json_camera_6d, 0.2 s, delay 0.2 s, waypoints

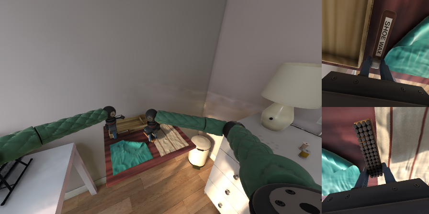R -62 240 842, 0 88 47, 81 -28 52, 37. L -353 220 850, -1 88 47, 46 42 -78, 25. Base. Camera 650, 0 -88 -48
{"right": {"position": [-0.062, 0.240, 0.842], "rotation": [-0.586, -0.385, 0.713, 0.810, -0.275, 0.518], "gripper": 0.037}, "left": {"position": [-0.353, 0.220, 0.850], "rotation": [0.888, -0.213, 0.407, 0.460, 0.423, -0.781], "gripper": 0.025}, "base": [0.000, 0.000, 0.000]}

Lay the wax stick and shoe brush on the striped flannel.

{"right": {"position": [0.027, 0.203, 0.905], "rotation": [-0.994, -0.051, 0.093, 0.106, -0.473, 0.875], "gripper": 0.025}, "left": {"position": [-0.223, 0.195, 0.841], "rotation": [0.888, -0.213, 0.406, 0.459, 0.423, -0.781], "gripper": 0.014}, "base": [0.000, 0.000, -0.001]}
